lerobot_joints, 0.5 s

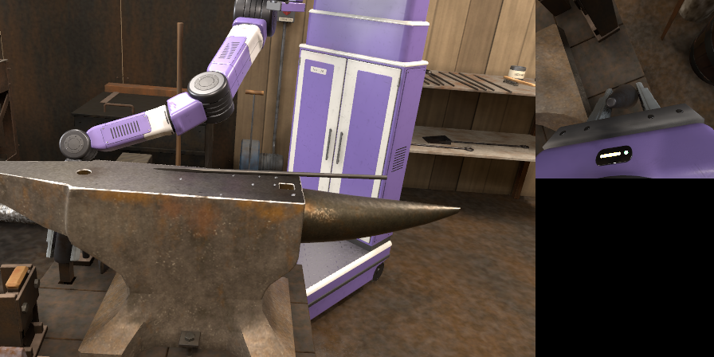R joints -35 61 98 64 -40 -66 99, 971 72 79, 34 26 -91, 59 -81 -1, 49. Torso joints 268. Camera 1385 1080 713, -69 -62 -37, -69 72 8
{"j1.pos": -34.7, "j2.pos": 61.4, "j3.pos": 98.2, "j4.pos": 63.9, "j5.pos": -40.3, "j6.pos": -65.7, "j7.pos": 99.0, "grip.pos": 44, "t1.pos": 268.4}

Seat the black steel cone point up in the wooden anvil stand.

{"j1.pos": -31.6, "j2.pos": 59.0, "j3.pos": 99.0, "j4.pos": 56.8, "j5.pos": -39.8, "j6.pos": -60.6, "j7.pos": 99.4, "grip.pos": 35, "t1.pos": 268.9}
